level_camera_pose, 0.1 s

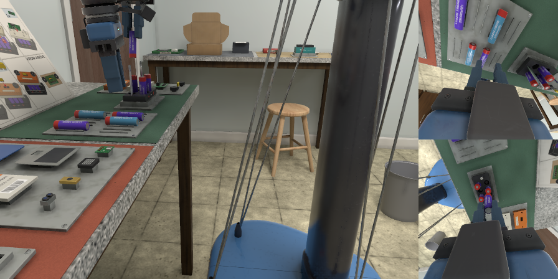R -193 22 839, -5 99 -14, -99 -3 16, 17. L -195 120 661, 9 99 6, -10 -5 99, 28. Base. Camera 1001, 0 35 94, 100 0 0
R452506460495599486401497516017 L451530415509599506490495599028 B500500500

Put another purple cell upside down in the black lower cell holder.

R451511462499600498401499511012 L452534414503600501506499600028
